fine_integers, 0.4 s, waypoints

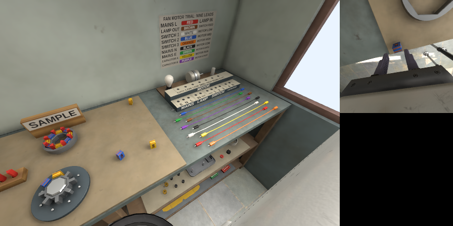R 466 606 74, 1 1 -100, -5 -100 -1, 42. Base. Head -30 43. Camera 242 -41 553, 64 -36 -68, -49 -87 0
46582,60620,7446,-31268,719,-85,4229,0,0,0,-5177,7423

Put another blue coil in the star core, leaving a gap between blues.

46431,60326,6798,-31270,-178,-78,4229,25,-36,-2,-5177,7424
